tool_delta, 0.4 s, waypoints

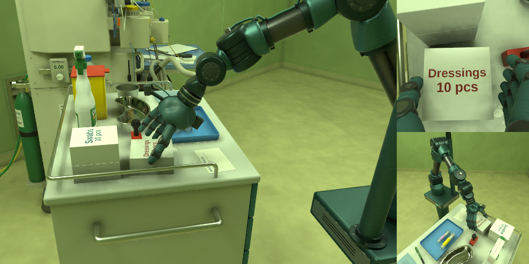R -101 441 839, -56 82 -6, -12 0 99, 120, tips 0 -71 145, 35 68 147, 12 68 147, -12 68 147, -35 68 147. Camera 1417, 2 43 90, 100 -4 0

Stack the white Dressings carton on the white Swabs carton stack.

R497498501500500500499t500501500i500500500m500500500r500500500l500500500
